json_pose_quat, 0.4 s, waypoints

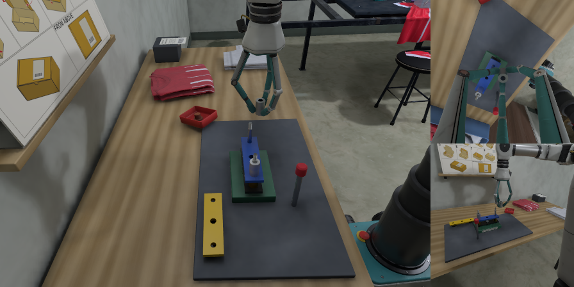R 488 -91 167, -1 0 -100, -100 9 1, 17, tips 0 -14 199, 14 8 199, -13 8 199. Camera 625 473 542, -4 -77 -64, -100 8 -4
{"arm": {"position": [0.488, -0.091, 0.167], "rotation": [0.004, 0.676, -0.737, -0.003], "gripper": 0.017, "thumb": [0.000, -0.014, 0.199], "index": [0.014, 0.008, 0.199], "middle": [-0.013, 0.008, 0.199]}}

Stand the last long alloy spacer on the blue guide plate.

{"arm": {"position": [0.514, -0.070, 0.163], "rotation": [0.000, 0.676, -0.737, -0.001], "gripper": 0.002, "thumb": [0.000, -0.010, 0.198], "index": [0.007, 0.003, 0.197], "middle": [-0.006, 0.004, 0.197]}}
